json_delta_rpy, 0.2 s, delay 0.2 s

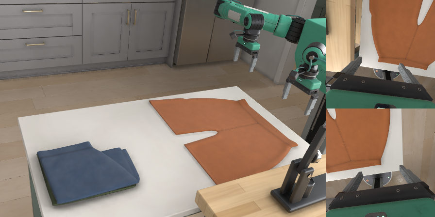R 477 -152 215, 0 0 -100, 0 -100 0, 110. L 540 249 242, 0 0 -100, 0 -100 0, 110. Base. Camera 1591 1028 885, -44 -73 -53, -89 45 12

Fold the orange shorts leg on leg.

{"right": {"position": {"x": 0.0, "y": -0.3, "z": 0.0}}, "left": {"position": {"x": 0.0, "y": -0.3, "z": 0.1}}, "base": {"forward": -4.2, "left": -36.5, "turn_left": 0.4}}
